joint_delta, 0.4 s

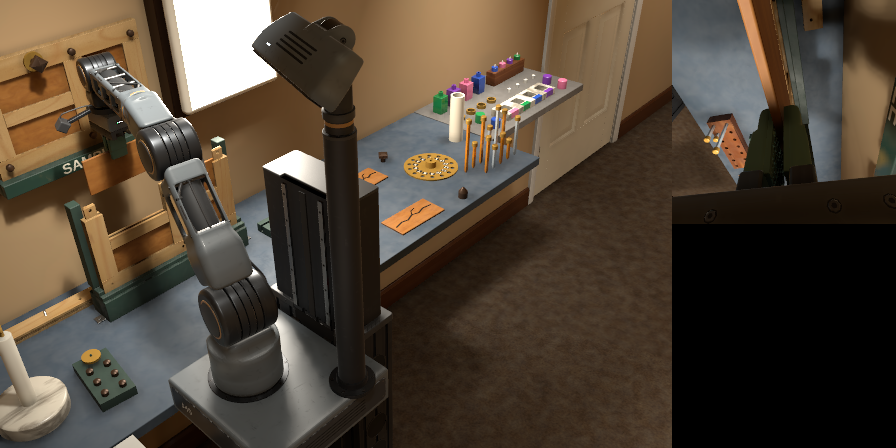R joints 99 32 56 0 92 -99, -26 -523 1215, 1 0 -100, 0 -100 0, 5. Torso joints 542. Base. Camera 622 875 1964, -57 -61 -56, -71 71 -5

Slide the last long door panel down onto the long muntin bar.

R502462622504419496495 B500500500
